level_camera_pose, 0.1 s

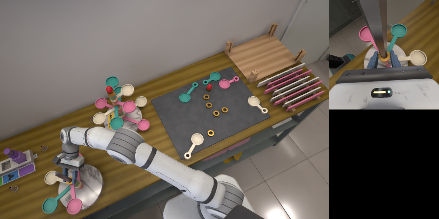R -480 1043 224, -17 70 -69, -97 -1 23, 33. Base. Camera 1193, -4 87 48, 100 5 0
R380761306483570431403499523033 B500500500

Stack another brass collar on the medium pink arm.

R380761306483571432403500523044
